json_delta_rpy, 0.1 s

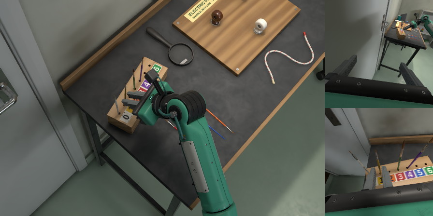R 373 -646 121, 76 16 -63, 20 -98 0, 16. L 472 102 253, 25 -90 -35, -97 -26 -3, 110. Camera 48 -333 1083, 23 -34 -91, -74 -67 6

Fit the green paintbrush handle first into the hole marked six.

{"right": {"position": {"x": -8.0, "y": -12.8, "z": 3.9}, "rotation": {"roll": -0.2, "pitch": 0.4, "yaw": 0.0}}}
